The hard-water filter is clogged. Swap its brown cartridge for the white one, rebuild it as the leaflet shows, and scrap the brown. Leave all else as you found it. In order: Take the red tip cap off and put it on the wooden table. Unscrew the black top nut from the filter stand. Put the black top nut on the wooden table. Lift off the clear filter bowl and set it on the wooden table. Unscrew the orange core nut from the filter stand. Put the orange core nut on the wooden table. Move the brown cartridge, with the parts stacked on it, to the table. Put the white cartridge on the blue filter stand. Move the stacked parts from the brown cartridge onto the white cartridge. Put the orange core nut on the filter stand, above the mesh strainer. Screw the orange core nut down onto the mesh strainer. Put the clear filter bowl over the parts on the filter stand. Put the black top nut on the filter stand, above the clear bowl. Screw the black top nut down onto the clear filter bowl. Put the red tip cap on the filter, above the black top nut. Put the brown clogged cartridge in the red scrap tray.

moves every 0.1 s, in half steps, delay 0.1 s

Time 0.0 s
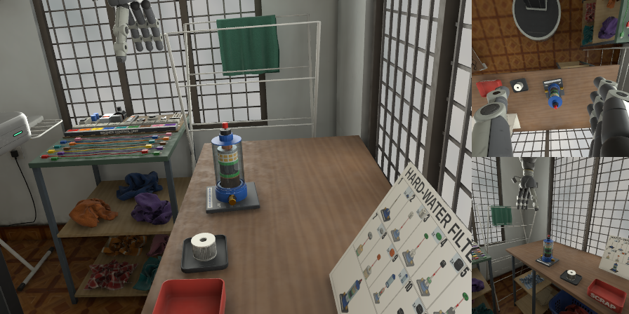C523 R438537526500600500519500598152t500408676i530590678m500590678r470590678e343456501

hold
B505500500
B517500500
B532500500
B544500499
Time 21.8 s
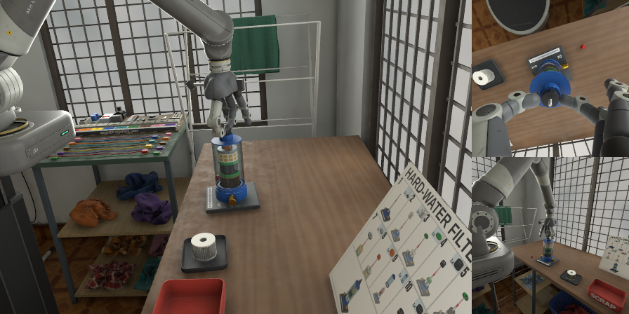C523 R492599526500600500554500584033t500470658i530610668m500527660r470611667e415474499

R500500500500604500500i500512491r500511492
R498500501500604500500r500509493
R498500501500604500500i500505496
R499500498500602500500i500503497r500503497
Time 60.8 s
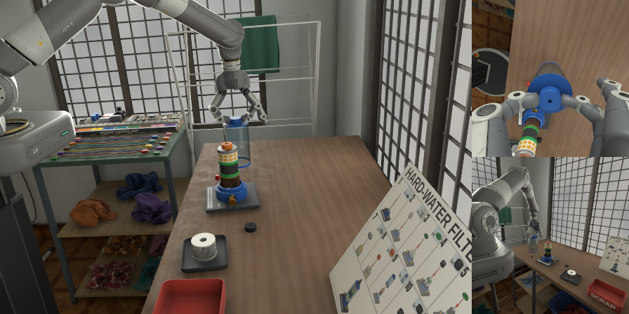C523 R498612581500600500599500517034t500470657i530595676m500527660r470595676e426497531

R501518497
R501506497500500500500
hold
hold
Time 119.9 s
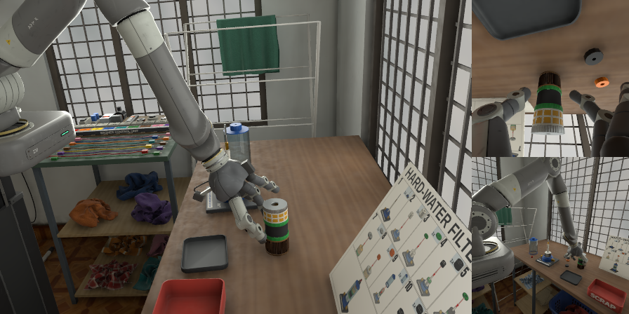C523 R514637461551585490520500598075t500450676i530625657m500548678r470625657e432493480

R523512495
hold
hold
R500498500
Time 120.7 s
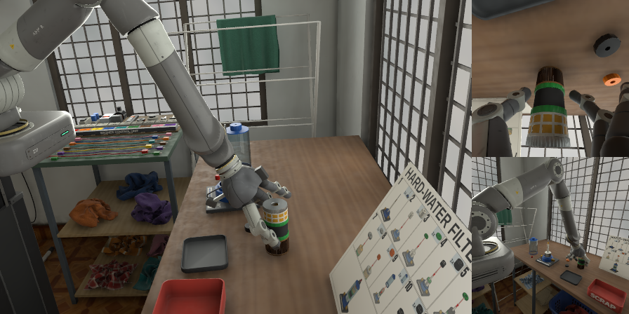C523 R519640459551585490520500598070t500452676i530625657m500545678r470625657e434496480

Rt500505500m500495500
Rt500505500m500495500
Rt500505500m500495500
Rt500505500m500495500
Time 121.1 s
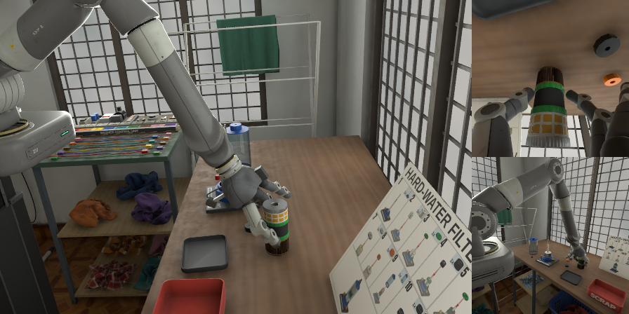C523 R519640459551585490520500598059t500458676i530625657m500540678r470625657e434496480

Rt500505500m500495500
Rt500499500m500495500
Rt500502499i500499501m500496499r500499501
Rt500506499i500494505m500491498r500494505
Rt500511498i500493506m500486497r500493506
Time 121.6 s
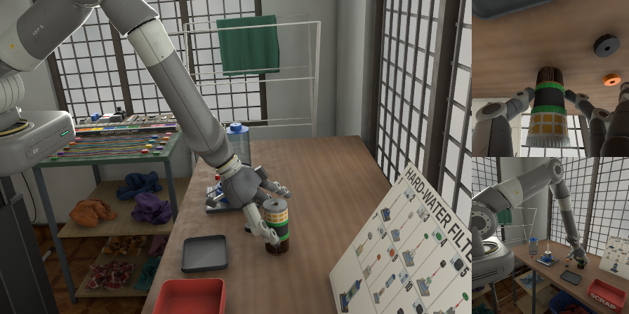C523 R519640460551585490520500598054t500459676i530623658m500536678r470623658e434496480

Rt500511498i500492506m500486497r500492506
R500492500t500511498i500492506m500485497r500492506
R500482500i500492506r500492506
R500472500i500492505r500492505
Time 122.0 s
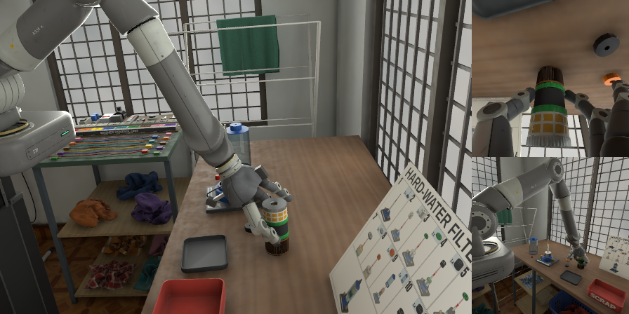C523 R519638459552585490520500598052t500461676i530613666m500536678r470613666e433495479

R498466501i500492505m500484496r500492505
R498466501i500492505r500492505
R500474500i500492505r500492505
R502486499i500492504r500492504
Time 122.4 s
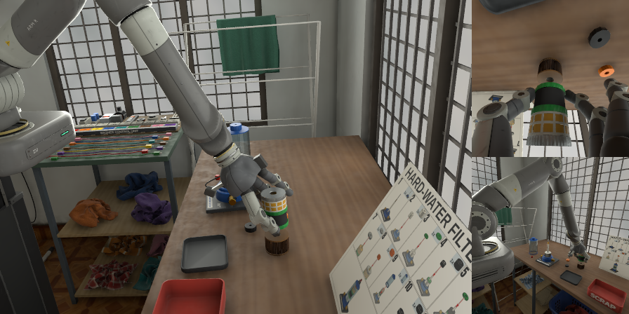C523 R518631460551585490520500598052t500461676i530603673m500536678r470603673e430490479

hold
Ri500496502r500496502
Ri500496502r500496502
R498496501
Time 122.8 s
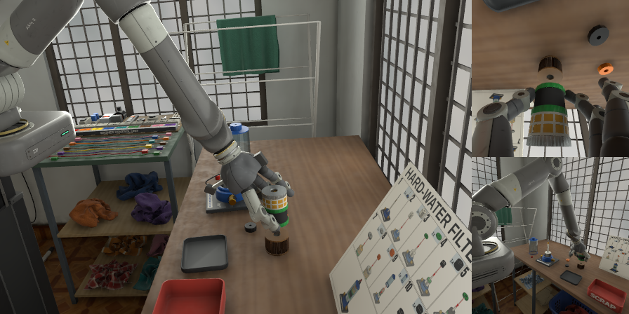C523 R519631460551585490520500598052t500461676i530596676m500536678r470596676e429490479

R497484502
R495470508
R492454517500496500500
R488440526500492500500
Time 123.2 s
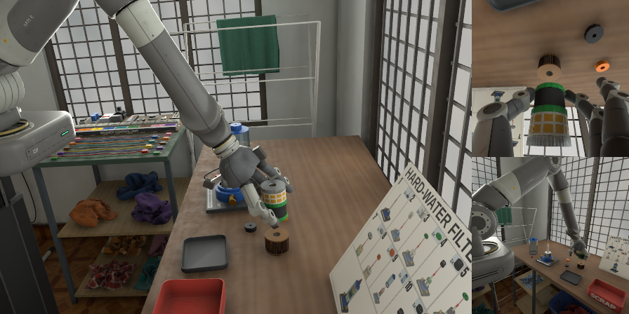C523 R518625462552585491518500598052t500461676i530594677m500536678r470594677e426485480

R483430537500490500500
R478426547499488503500
R476424555499488503500
R475424558500488500500
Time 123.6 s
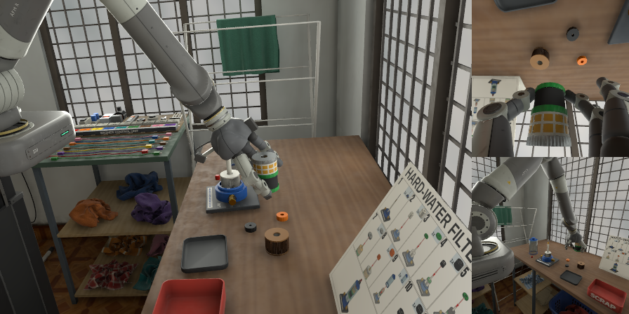C523 R513609472552585494510500599052t500461676i530594677m500536678r470594677e414474481

R472426560500486500500
R471428563501486502500
R472434565501486502500e444464512
R471440570501486502500e447468517
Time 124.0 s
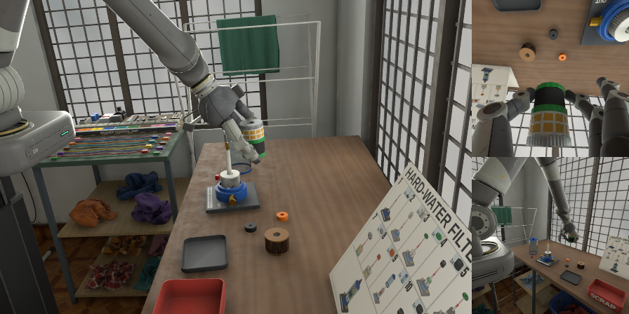C523 R507593485552585500500500600052t500461676i530594677m500536678r470594677e400465484

R468448580500486500500
R465456579500486500500
R464470585501486502500
R465482586501486502500
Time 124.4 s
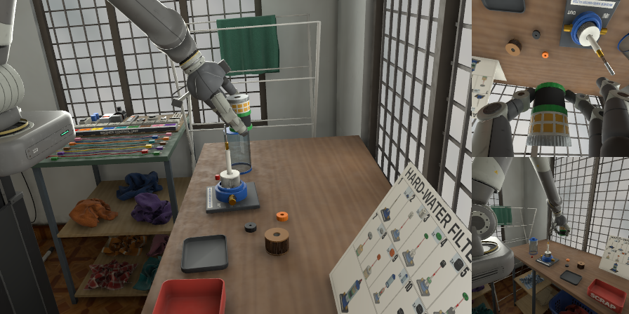C523 R500583504552585505489501599052t500461676i530594677m500536678r470594677e390459489

R464494585501486502500
R465500579502488499500
R471506566500490500500
R477508550500492500500
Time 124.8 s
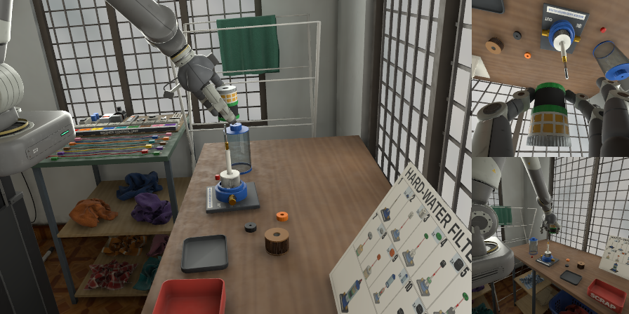C523 R493583521551585510480501598052t500461676i530594677m500536678r470594677e386458494

R485514533501494502500
R494514516
R497514507
R499512503
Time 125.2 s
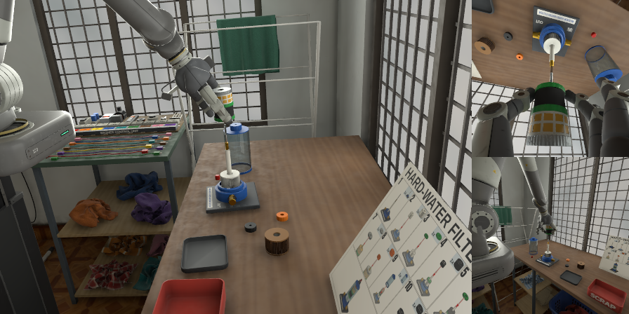C523 R491586526550586512477500597052t500461676i530594677m500536678r470594677e387458496

R500508500
R499504498
R499502498
hold
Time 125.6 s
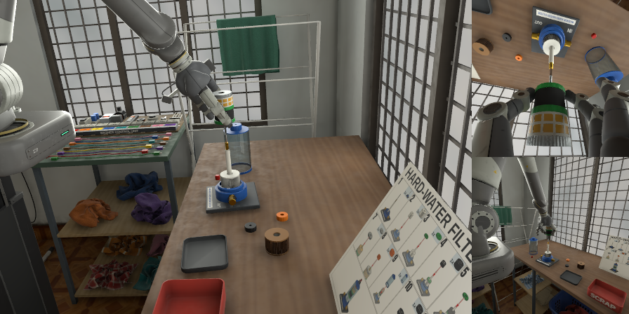C523 R491588526550586512477500597052t500461676i530594677m500536678r470594677e389459497

hold
R500508500
R500516500
R501526502
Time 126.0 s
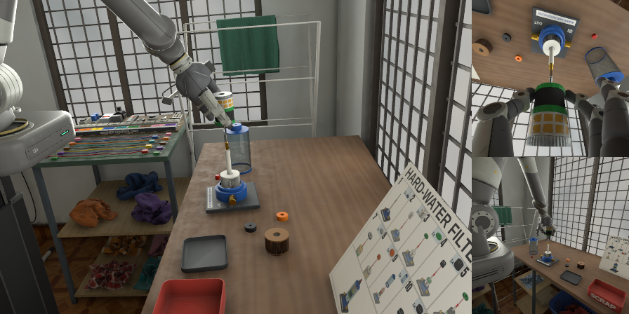C523 R491590526550586512477500597052t500461676i530594677m500536678r470594677e390459497

R500532500
R499544498
R499554498
R500554500
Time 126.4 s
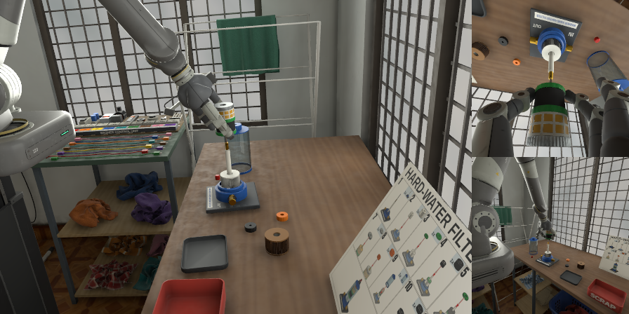C523 R491600526550586512477500597052t500461676i530594677m500536678r470594677e397463502

R500546500
R497534499
R499526498
R500526500
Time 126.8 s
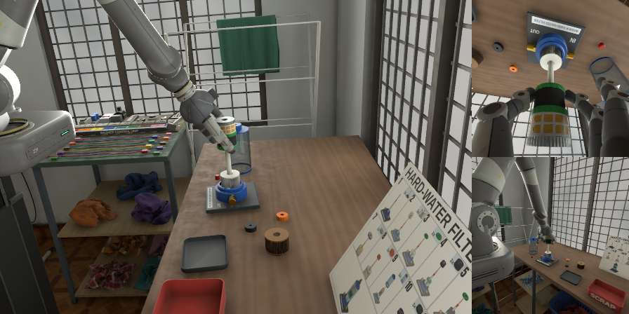C523 R491608526550586512477500597052t500461676i530594677m500536678r470594677e401466507

R500528500
R499538498499500498500
R500548500
R500552500
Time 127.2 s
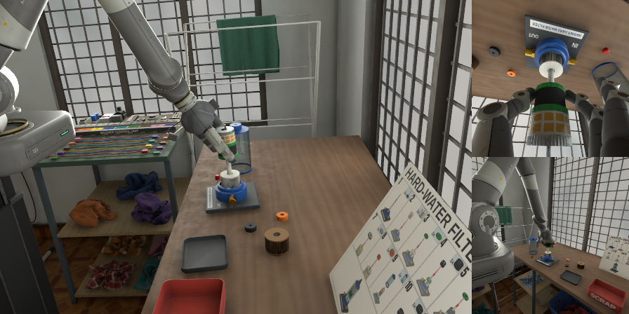C523 R491617526551585512477500597052t500461676i530594677m500536678r470594677e408472514

R500550500
R499540498
R499528498
R500520500
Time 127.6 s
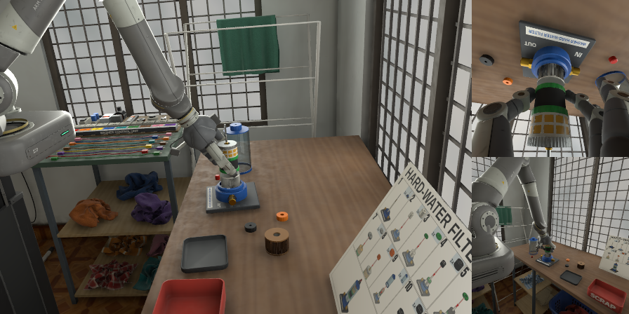C523 R491626526551585512477500597052t500461676i530594677m500536678r470594677e414478518

R500514500
R500508500
hold
hold
Rt500505499m500492498
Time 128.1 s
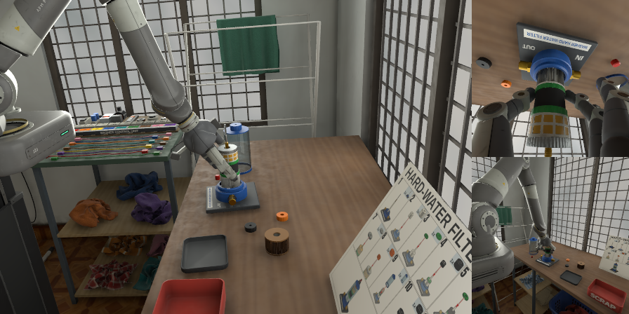C523 R491628526551585512477500597054t500460676i530594677m500537678r470594677e415479519

Rt500499500m500499500
Rt500498500m500501500
Rt500497500m500502500
Rt500497500m500503500
R497500499t500492500i500509496m500508500r500509496
R483492496t500492500i500517491m500510500r500517491
R469482492i500522486m500507500r500521487
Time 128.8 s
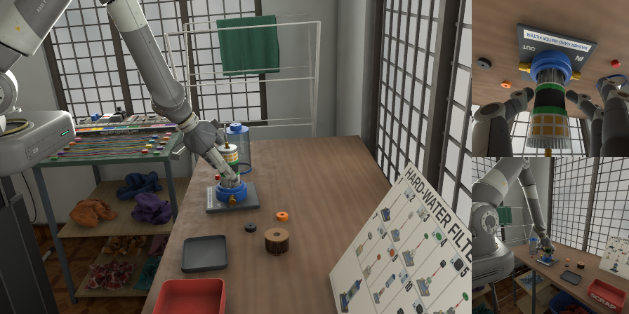C523 R489628526551585512477500597068t500453676i530603673m500544678r470603673e414478520

R459476488i500519487r500518487
R458476489i500513490r500513490
R464480492i500507494m500501500r500508493
R475488494i500504497r500505496
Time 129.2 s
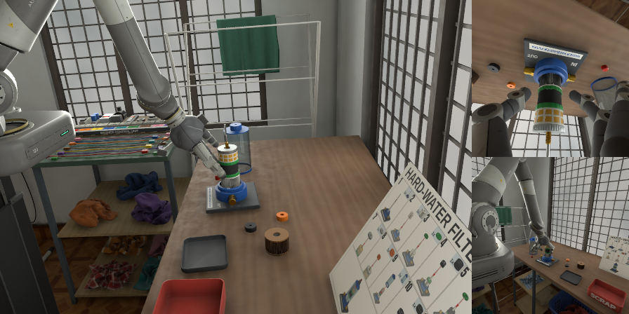C523 R480623523551585512477500597074t500450676i530622659m500547678r470622659e408473518

R488494496
hold
hold
hold
Rt500497501m500502501
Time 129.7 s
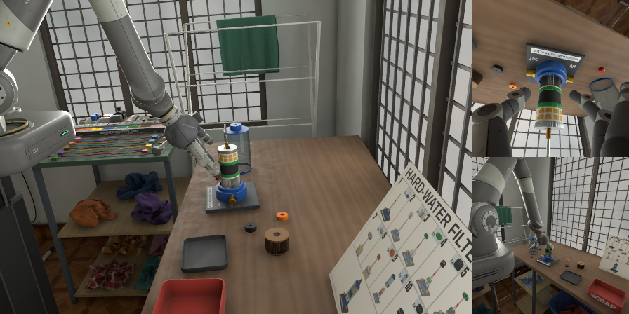C523 R479622523551585512477500597075t500450676i530624657m500548678r470625657e406472518

Rt500487504m500513503
Rt500476504m500527503
Rt500468501m500531500
Rt500472498m500529497
Rt500482497m500517497
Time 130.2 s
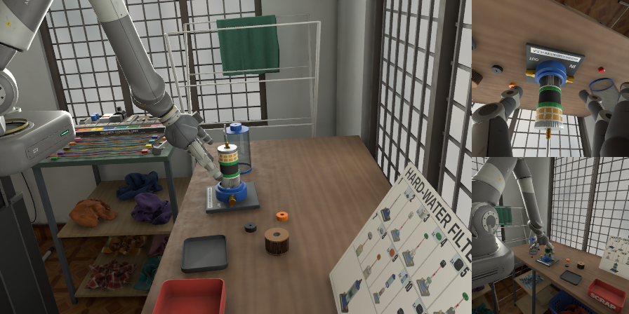C523 R479622523551585512477500597133t500422680i530624657m500578681r470625657e406472518

Rt500489497
hold
hold
R486474497501502502500t500507499m500492499
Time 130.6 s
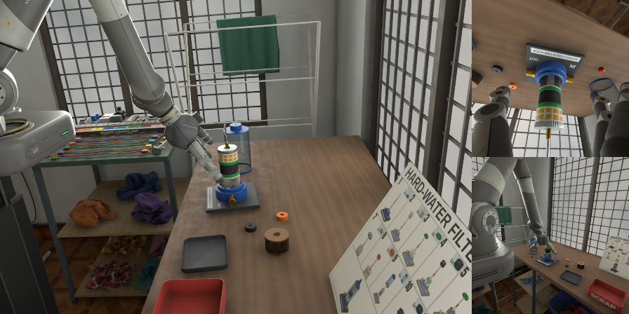C523 R479622523551585512477500597152t500408676i530624657m500590678r470625657e406472518

R473446491500504504500t500512500m500489500
R466420484499508506500t500510499m500490499
R469404482499512506500t500509499m500489499
R486398478499516510500t500507499m500489499
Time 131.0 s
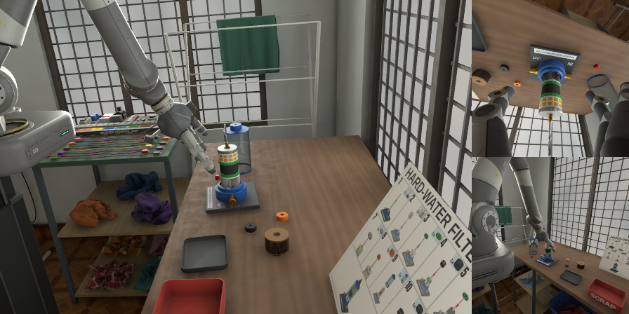C523 R473609520549587509482500598135t500419676i530624657m500578678r470625657e389460509

R509400473499522513500t500507500m500488500
R541408467498526515500t500507500m500487501
R562422468499526517500t500507500m500487501e497498488
R579446469499528517500t500508500m500488500
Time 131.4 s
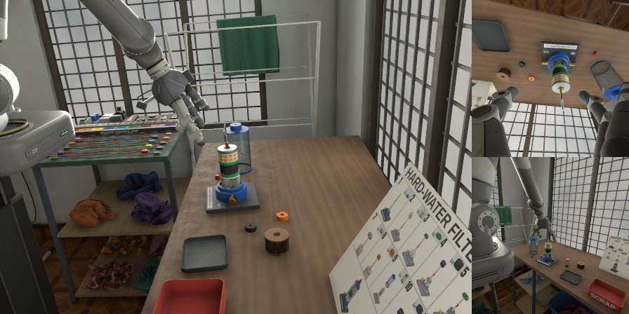C523 R477587514542591501499500600111t500428676i530624657m500562678r470625657e379456499

R589472469502530518500t500508500m500489500
R593504464502532518500t500509500m500489497
R591534464503534519500t500509500m500488492
R584560468505534518500t500510499m500488486
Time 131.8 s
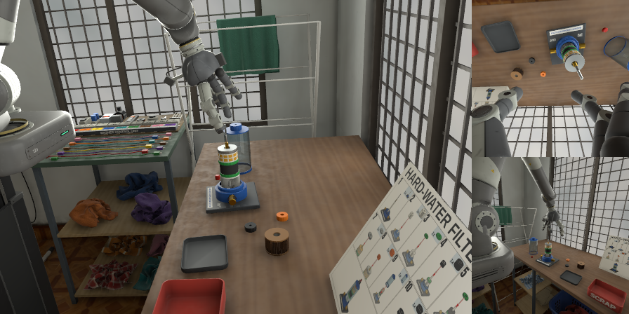C523 R496584506528596494522500598087t500437676i530624657m500547677r470625657e399464503

R576578471505532516500t500510499m500488485
R567588472506528513500t500510500m500496493
R559592474506526510500t500511495m500497496
R554598477506526510500t500512489m500498498
